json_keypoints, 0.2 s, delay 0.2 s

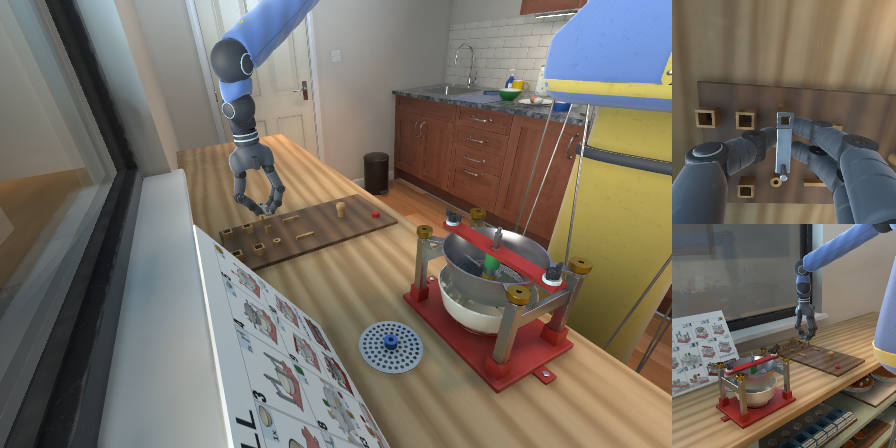R 793 -525 78, -5 1 -100, -99 9 5, 12, tips 0 -18 176, 15 17 178, -15 17 178. Base. Camera 1030 261 455, -44 -75 -49, -84 54 -6
{"arm": {"points": [798.8, -525.9, 197.6, 809.3, -526.6, 77.0, 777.2, -523.7, 78.5], "thumb": [0.0, -17.8, 176.0], "index": [15.2, 16.8, 177.9], "middle": [-15.2, 17.2, 177.6]}, "base": [0.0, 0.0, 0.000]}

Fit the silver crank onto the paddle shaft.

{"arm": {"points": [766.6, -445.6, 243.1, 770.6, -445.8, 122.8, 750.6, -446.4, 123.8], "thumb": [0.0, 0.3, 168.4], "index": [15.2, 2.9, 172.0], "middle": [-15.2, 2.4, 171.7]}}
